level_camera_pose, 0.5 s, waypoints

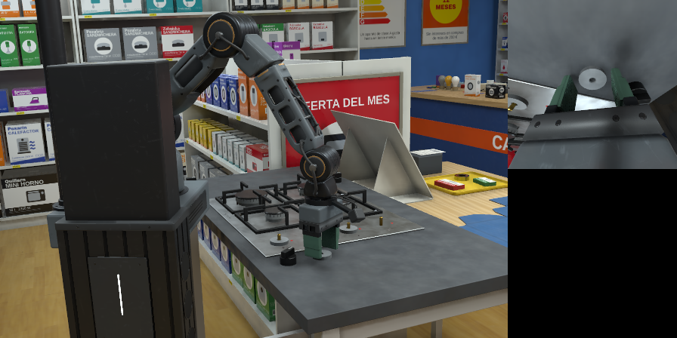R 128 447 1163, 0 100 0, -64 0 -77, 57. Base. Camera 470, -1 22 98, 100 5 0
R532612541500600500436500423057 B500500500

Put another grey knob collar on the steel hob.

R532614541500600500436500423030
